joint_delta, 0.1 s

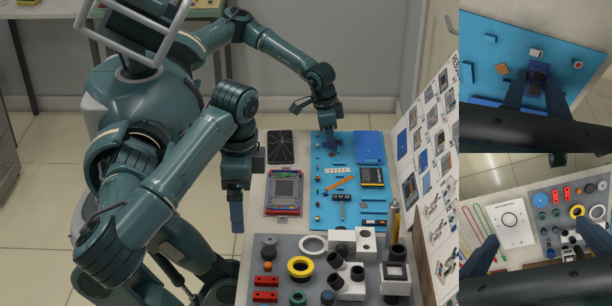R joints 150 75 -109 126 -53 112 -124, 270 -306 327, 0 0 -100, -1 100 0, 110. L joints 76 70 -93 108 -106 70 -137, 443 349 20, 16 1 -99, -5 100 0, 28. Torso joints 334. Base. Camera 397 -1193 1061, -13 81 -57, 99 11 -6

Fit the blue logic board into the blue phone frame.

L503501502502503504499499 B500500500
